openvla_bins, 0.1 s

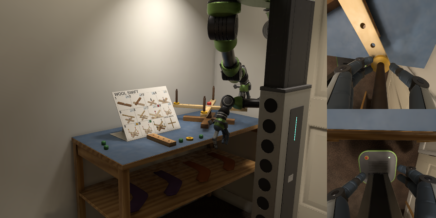R 322 197 1720, 6 97 25, 69 -22 69, 69, tips 0 -44 146, 12 43 147, -12 43 146. L 547 -33 2066, 0 98 21, 72 -15 68, 34, tips 0 26 145, 12 -26 147, -12 -26 147. Base. Camera 1351, 0 -98 -21

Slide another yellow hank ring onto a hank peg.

128 128 128 128 128 128 140 128 128 128 128 128 128 128 128 128 128 128 128 128 126 128 39 128 130 129 128 125 129 128 125 128 128 128 128
